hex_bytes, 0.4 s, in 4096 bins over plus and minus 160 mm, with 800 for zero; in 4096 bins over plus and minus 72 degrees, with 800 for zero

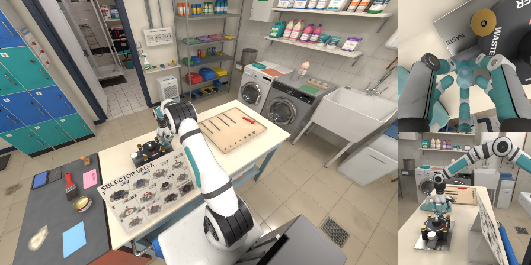R -240 760 686, -1 100 -1, -70 0 71, 38, tips 0 -27 146, 26 -9 147, 16 22 147, -16 22 147, -26 -9 147. Base. Head -33 44. Camera 856, 0 70 71, 100 0 0

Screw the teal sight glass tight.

8008008008038007FDD048008308007C781F7FF7D87C38018317D180083481C7FF800800800800800
